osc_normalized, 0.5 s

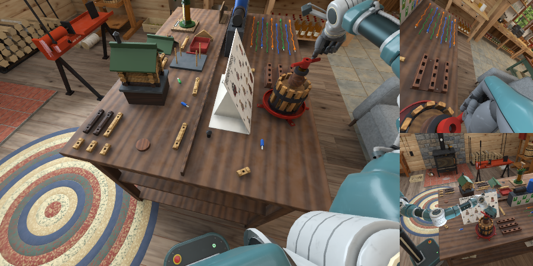R 585 -636 263, -1 0 -100, 56 -83 -1, 0, tips 21 44 81, 17 48 125, 6 43 75, -10 40 66, -23 38 60. Base. Camera 124 -28 631, 55 -17 -82, -29 -96 0

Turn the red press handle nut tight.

[-0.276, 0.402, -0.008, 0.000, 0.000, 0.000, 1.00, 0.000, 0.000, 0.000, 0.004, -0.001, 0.002, 0.000, 0.000, 0.000, 0.000, 0.000, 0.000, 0.000, 0.000, 0.000, 0.000, -0.001, -0.001]
